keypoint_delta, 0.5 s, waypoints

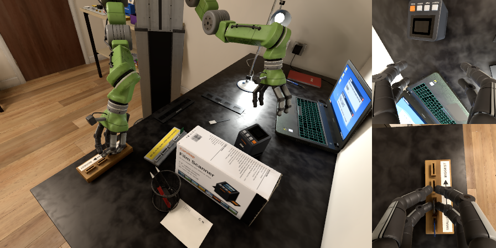R -225 503 412, -26 90 -35, -79 2 62, 2, tips 18 -9 146, 18 8 146, -18 9 146, -18 -9 146. L 365 409 597, 19 94 -28, -42 34 84, 100, tips 18 58 146, 18 -58 147, -18 -58 147, -18 58 147. Base. Camera 1303, 5 66 75, 100 -8 0

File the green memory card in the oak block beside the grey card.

R503484502509500492491500507t500494501i500506501m500506501r500495501 L500500500498501504502498496t500500500i500500500m500499500r500500500 B500500500
